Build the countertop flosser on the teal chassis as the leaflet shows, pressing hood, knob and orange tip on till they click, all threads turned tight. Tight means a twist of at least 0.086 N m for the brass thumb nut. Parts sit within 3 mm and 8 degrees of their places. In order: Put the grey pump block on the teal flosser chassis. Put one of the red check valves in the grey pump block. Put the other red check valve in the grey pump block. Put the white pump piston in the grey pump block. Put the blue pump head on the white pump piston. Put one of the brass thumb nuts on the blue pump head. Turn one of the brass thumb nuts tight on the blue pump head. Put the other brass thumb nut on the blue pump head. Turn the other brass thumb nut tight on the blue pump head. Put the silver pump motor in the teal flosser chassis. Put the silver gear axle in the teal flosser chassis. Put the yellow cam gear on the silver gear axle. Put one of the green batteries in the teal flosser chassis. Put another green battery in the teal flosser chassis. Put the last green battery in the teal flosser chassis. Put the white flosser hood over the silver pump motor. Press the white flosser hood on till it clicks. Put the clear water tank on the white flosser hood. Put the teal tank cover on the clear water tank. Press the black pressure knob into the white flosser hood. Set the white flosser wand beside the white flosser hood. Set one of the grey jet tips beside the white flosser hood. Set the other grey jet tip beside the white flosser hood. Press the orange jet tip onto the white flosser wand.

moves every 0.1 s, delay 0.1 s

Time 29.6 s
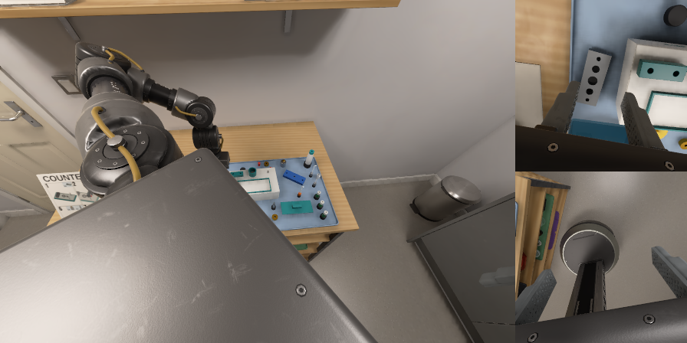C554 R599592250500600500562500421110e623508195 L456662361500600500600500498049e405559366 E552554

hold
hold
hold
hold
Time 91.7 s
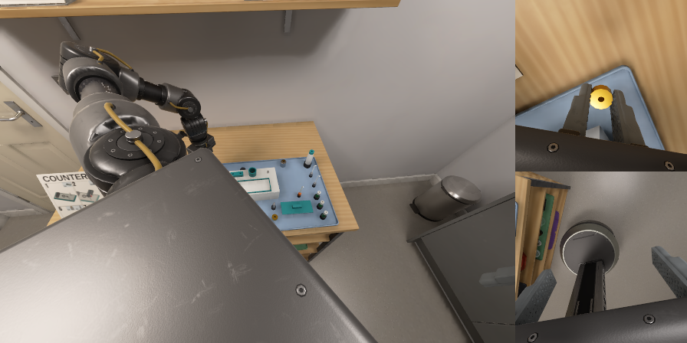C554 R598592250500600500562500421110e623508195 L437668385500600500553500585023e398557361 E552554

L447496491500480500500
L446496491500480500500
L447496491500479500500e475495469
L446496491500479500500e476496468
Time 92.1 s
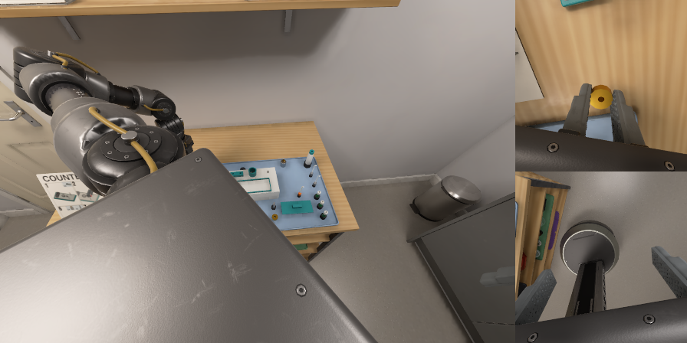C554 R599592250500600500562500421110e623508195 L417667381500600500529500596023e386555349 E552554

L447497491500479500500e479497470
L446498491500480500500e483496473
L448501492500483501500e486498478
L454504493500487501500
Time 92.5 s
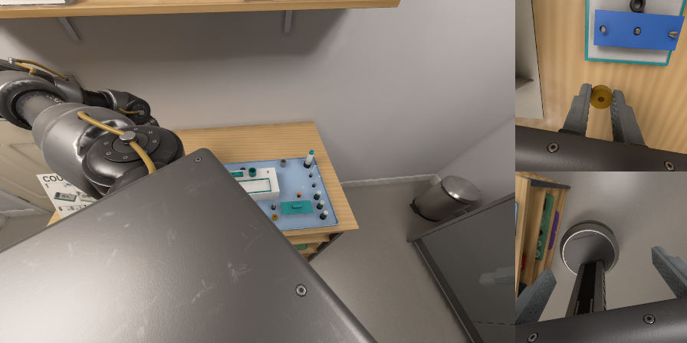C554 R598592250500600500562500421110e623508195 L397666378500600500501500600023e378554338 E552554

L468508495500492501500
L483510497500496500500
L494508499
hold
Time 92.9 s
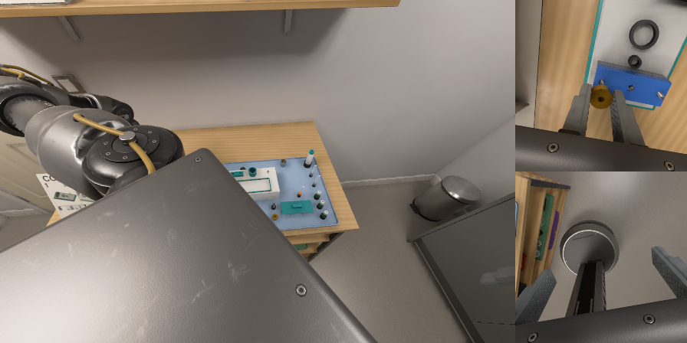C554 R599592250500600500562500421110e623508195 L383668376500600500489500599023e376554334 E552554

hold
hold
hold
hold
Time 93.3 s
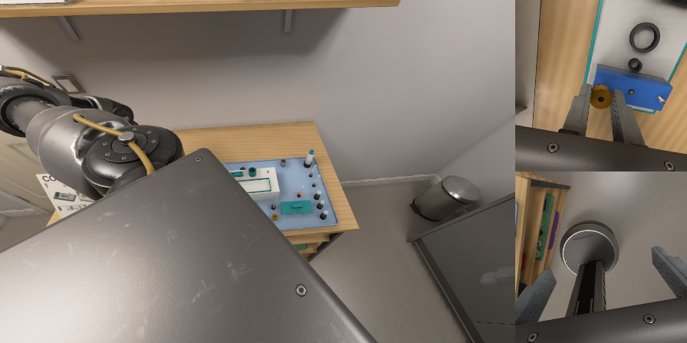C554 R598592250500600500562500421110e623508195 L383669376500600500489500599023e376555334 E552554

L500503501
L501506501
L501508501
L500507500
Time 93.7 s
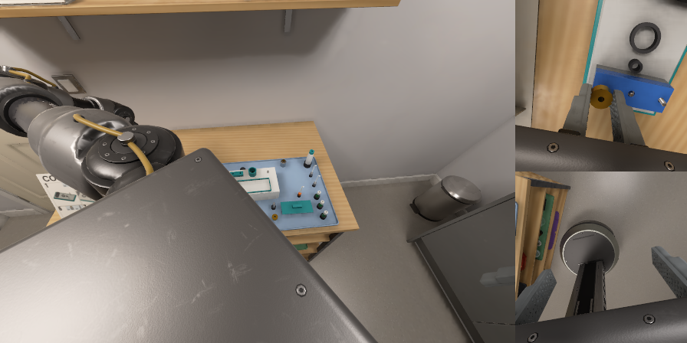C554 R598592250500600500562500421110e623508195 L383670376500600500489500599023e377555334 E552554

L500507499501499500500
L500507500
L500505499
hold
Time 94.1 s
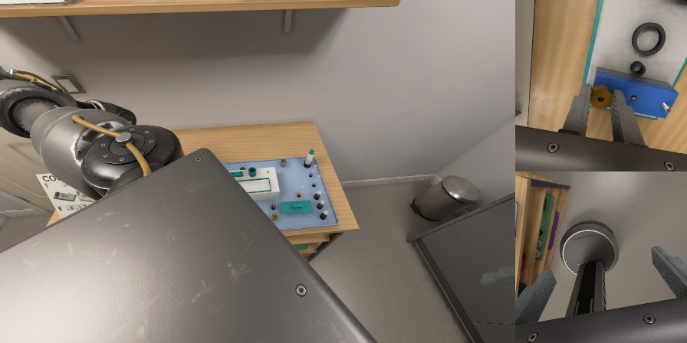C554 R598592250500600500562500421110e623508195 L383673376500600500488500599023e377557335 E552554

L500501500500500500504
hold
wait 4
L500501500500521500500
L500501500500542500500e505491510
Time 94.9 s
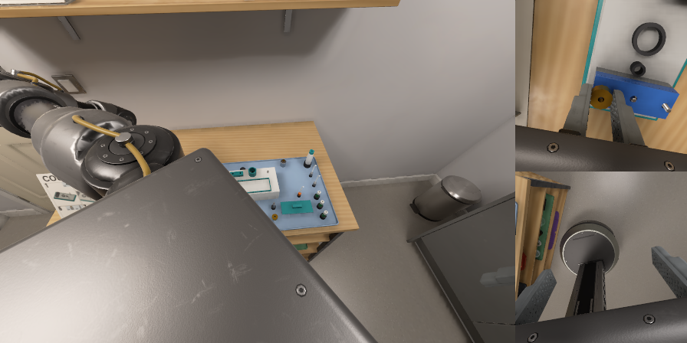C554 R598592250500600500562500421110e623508195 L383673376500600500489500599023e377557335 E552554

L500501500500557500500
L500501500500558500500
L500501500500559500500e508489513
L500501500500558500500
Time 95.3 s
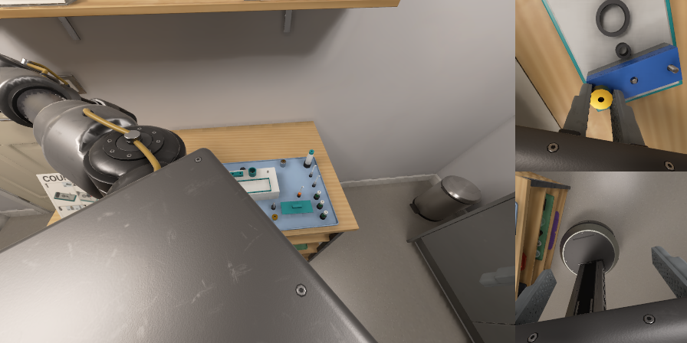C554 R598592250500600500562500421110e623508195 L383674376500600500556500583023e379553340 E552554

L500501500500558500500
L500501500500558500500e508493511
L500501500500558500500
L500501500500558500500
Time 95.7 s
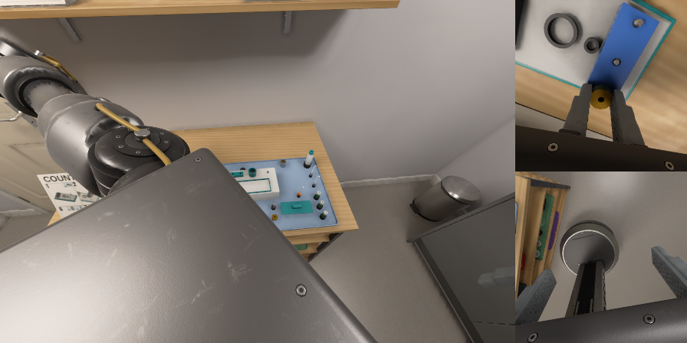C554 R598593250500600500562500421110e623508195 L383674376500600500598500522023e383550344 E552554

L500501500500559500500
L500501500500558500500e507495508
L500501500500558500500
L500501500500558500500
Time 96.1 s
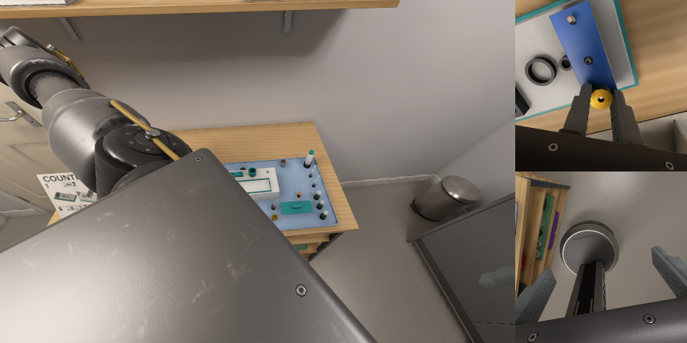C554 R598592250500600500562500421110e623508195 L383674376500600500586500449023e386547348 E552554

L500501500500558500500
L500501500500558500500
L499501500500558500500e505497505
L499501500500555500500
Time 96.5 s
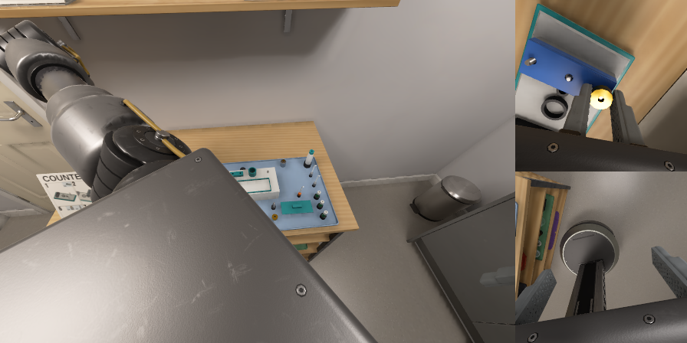C554 R598592250500600500562500421110e623508195 L383674376500600500528500404023e389546352 E552554

L499501500500537500500
L499501500500517500500
hold
hold
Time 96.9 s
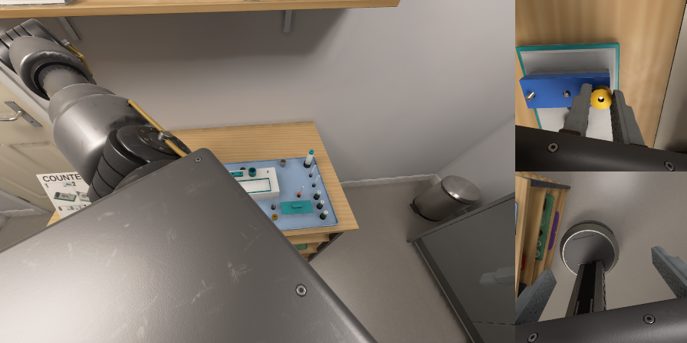C554 R598592250500600500562500421110e623508195 L383674376500600500485500401023e390545353 E552554

hold
L500501500501499500510
hold
hold
hold
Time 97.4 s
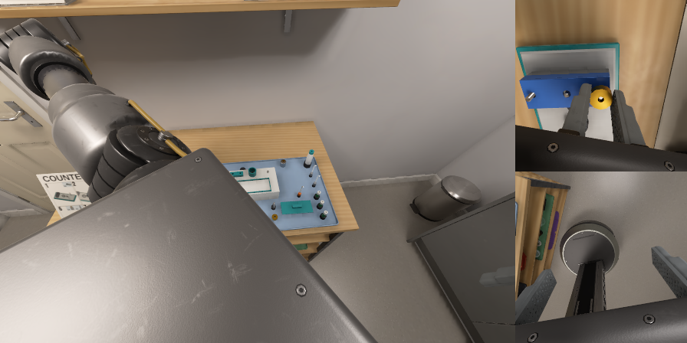C554 R598592250500600500562500421110e623508195 L383674376500600500485500401031e390545353 E552554

hold
L500499500
L500499500500488500500
L500499500500466500500
L500500500500447500500
